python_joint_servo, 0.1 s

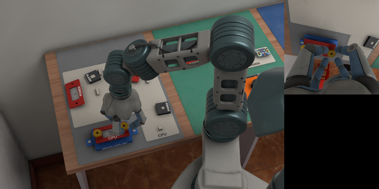R joints 60 -87 -2 124 0 57 -170, 400 -11 919, 0 0 -100, -95 -30 0, 33, tips 0 -26 158, 26 0 158, 0 26 158, -26 0 158. Torso joints 529. Camera -20 461 1941, 35 -47 -81, -82 -58 -1
arm.servo_j([1.049, -1.524, -0.028, 2.167, -0.003, 1.002, -2.972])
arm.gripper.move(0.033)
arm.move_thumb(0.000, -0.026, 0.158)
arm.move_index(0.026, 0.000, 0.158)
arm.move_middle(0.000, 0.026, 0.158)
arm.move_ring(-0.026, 0.000, 0.158)
torso.move(0.529)

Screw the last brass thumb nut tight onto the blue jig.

arm.servo_j([1.048, -1.526, -0.026, 2.172, -0.003, 0.994, -2.969])
